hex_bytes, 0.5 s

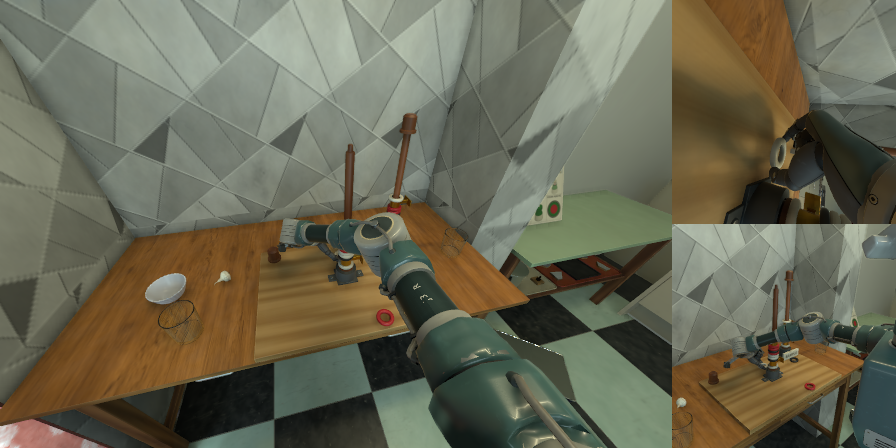R 15 559 594, 65 74 -16, 24 0 97, 28, tips 14 17 124, 15 76 125, 6 45 62, -10 43 56, -22 42 51. Base. Head -25 35. Camera 609, 0 58 81, 100 0 0

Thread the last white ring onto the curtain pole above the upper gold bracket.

95239D62385F80A86CDD3800800800800800800800800800800800800800800800800800800800800
